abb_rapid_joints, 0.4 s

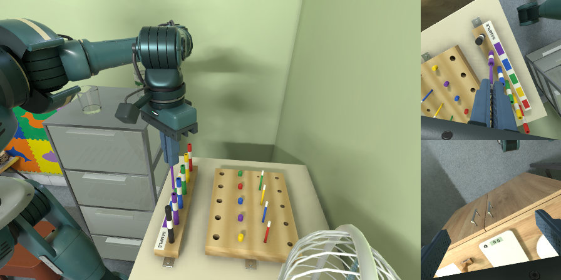R joints -7 118 34 124 128 -93 45, 306 -295 312, 0 0 -100, 0 100 0, 110. L joints 94 60 -81 126 -81 99 -46, 354 222 192, 0 0 -100, -92 40 0, 4. Torso joints 394. Base. Camera 568 -106 483, -31 78 -54, 93 38 2
T_ROB_R: MoveAbsJ [-6.8,118.4,34.0,123.8,127.7,-93.5,45.5], vmax, fine, tool0;
T_ROB_R: g_MoveTo 110.0;
T_ROB_L: MoveAbsJ [93.9,60.0,-80.8,126.4,-80.9,98.8,-46.2], vmax, fine, tool0;
T_ROB_L: g_MoveTo 4.0;
Set_torso [394.1];
Set_base [0.0,0.0,0.0];

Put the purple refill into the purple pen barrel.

T_ROB_R: MoveAbsJ [-6.7,118.5,34.1,123.7,127.8,-93.6,45.5], vmax, fine, tool0;
T_ROB_L: MoveAbsJ [88.9,60.9,-86.2,127.8,-88.7,92.4,-46.6], vmax, fine, tool0;
T_ROB_L: g_MoveTo 0.0;
Set_base [0.0,-0.2,0.0];
